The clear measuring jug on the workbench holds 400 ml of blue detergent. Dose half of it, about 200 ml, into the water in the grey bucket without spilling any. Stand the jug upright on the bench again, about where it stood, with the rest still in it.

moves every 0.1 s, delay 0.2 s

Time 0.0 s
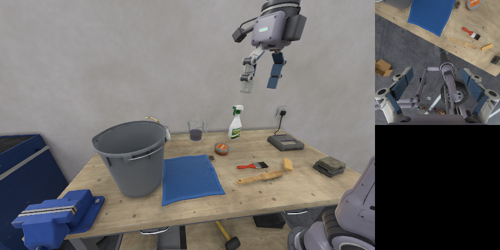C525 R546512330499600500584501554106

hold
R500502502
R501504506
R502509512
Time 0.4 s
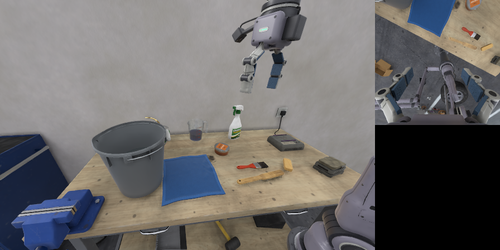C525 R546512331499600500584501554106

R502514519501500501500
R503520527504501502500
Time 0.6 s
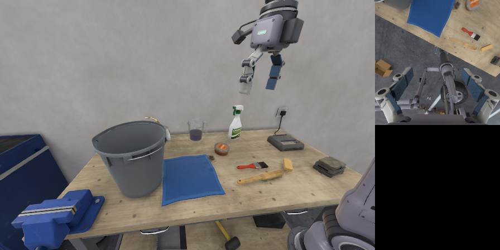C525 R547513335499600500584501554106

R503525534506502503500
R503528539508502504500
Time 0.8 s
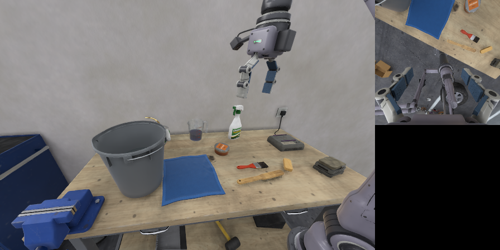C525 R547518339498600502584501554106

R504530542510503505500
R504530543511503505500
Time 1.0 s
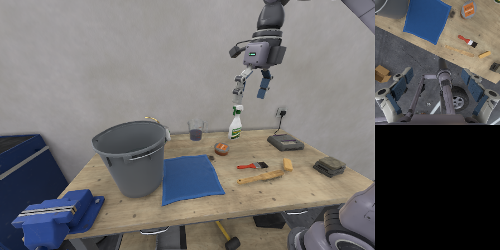C525 R549524349495600508585500552106

R504530543511503505500
R503530542511503505500
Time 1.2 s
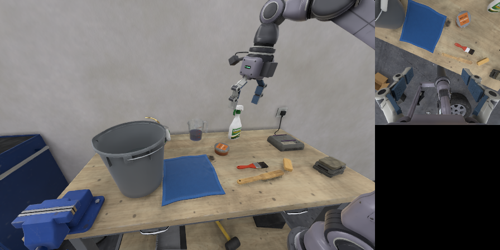C525 R549531358491598516586500550106

R503531542511503505500
R503530542511503505500
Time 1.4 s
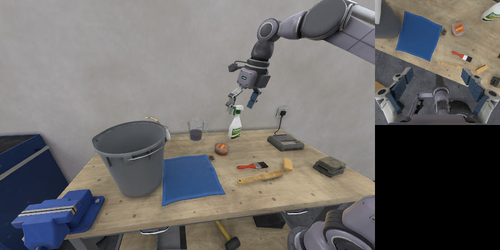C525 R550538368488596524588499548106

R503530543511503505500
R502530542510503505500
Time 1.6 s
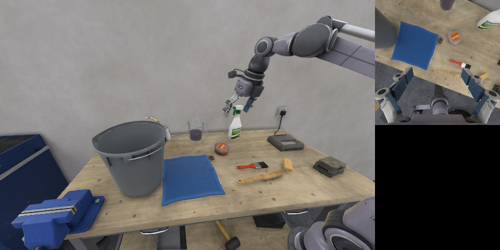C525 R550546376485594532589499546106

R502530542510503505500
R501530543511503506500
